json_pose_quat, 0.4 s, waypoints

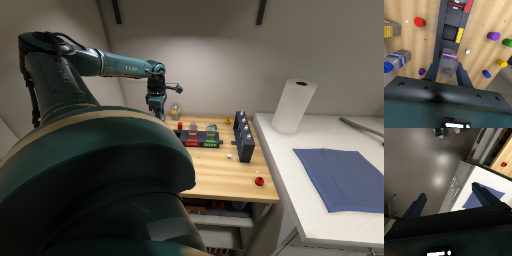R 401 -111 1240, 0 0 -100, 0 100 0, 110. L 252 654 1008, 0 1 -100, -56 -83 -1, 39. Base. Head 60 38. Camera 72 75 1416, 40 68 -61, 87 -50 0
{"right": {"position": [0.401, -0.111, 1.240], "rotation": [0.000, 0.001, 1.000, 0.001], "gripper": 0.110}, "left": {"position": [0.252, 0.654, 1.008], "rotation": [0.005, -0.956, 0.294, 0.004], "gripper": 0.039}, "base": [0.000, 0.000, 0.000], "head": [1.046, 0.658]}

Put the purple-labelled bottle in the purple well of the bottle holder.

{"right": {"position": [0.402, -0.111, 1.239]}, "left": {"position": [0.240, 0.675, 0.993], "gripper": 0.036}}
